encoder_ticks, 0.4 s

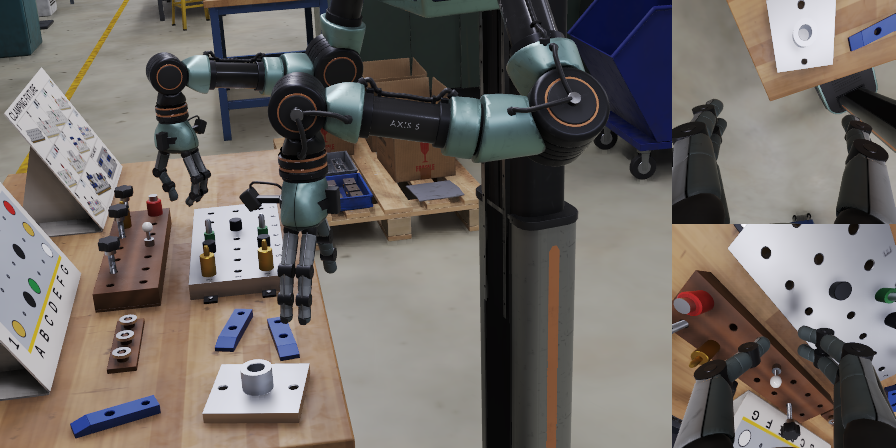R joints 5 13 94 13 -99 -132, 447 -320 78, 0 1 -100, -68 73 1, 30, tips 0 -24 145, 12 23 146, -12 23 147. L joints -9 39 116 40 -102 74, 372 359 166, 0 2 -100, -55 -84 -1, 126, tips 0 75 145, 12 -74 147, -12 -74 147. Torso joints 944. Base. Camera 636 1445 692, -25 -90 -37, -95 29 -6
2108,2192,3117,2194,918,547,30,0,-24,145,12,23,146,-12,23,147,1950,2497,3371,2499,891,2886,126,0,75,145,12,-74,147,-12,-74,147,944,0,0,2048

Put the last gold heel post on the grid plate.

2109,2199,3111,2204,923,546,30,0,-24,145,12,22,146,-12,23,147,1955,2484,3377,2486,877,2884,126,0,75,145,12,-74,147,-12,-74,147,943,0,1,2047
